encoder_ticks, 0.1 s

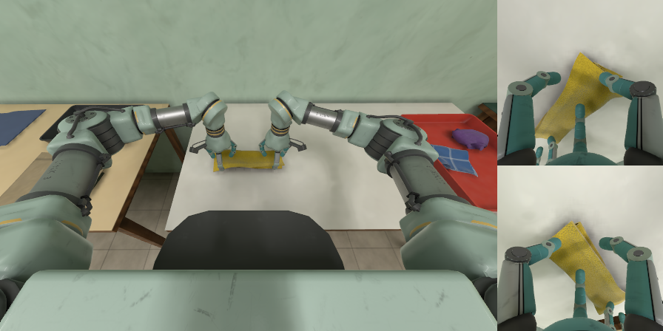R joints 74 25 -83 93 -141 111 92, 515 -103 56, 0 0 -100, -47 88 0, 66, tips 0 -41 147, 36 21 147, -35 21 146. L joints 78 27 -89 95 -134 104 101, 507 108 56, 0 0 -100, 43 90 0, 67, tips 0 41 146, 36 -21 146, -36 -21 146. Torso joints 334. Base. Head 0 54. Camera 100 0 589, 58 0 -82, 0 -100 0
2891,2336,1106,3105,446,3308,3100,66,0,-41,147,36,21,147,-35,21,146,2937,2354,1033,3130,521,3234,3192,67,0,41,146,36,-21,146,-36,-21,146,334,0,0,2048,2049,2667

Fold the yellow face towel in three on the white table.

2892,2332,1098,3119,452,3306,3078,67,0,-42,146,36,21,147,-35,21,146,2936,2353,1027,3146,521,3230,3179,67,0,41,146,36,-21,146,-36,-21,146,334,0,0,2048,2049,2667
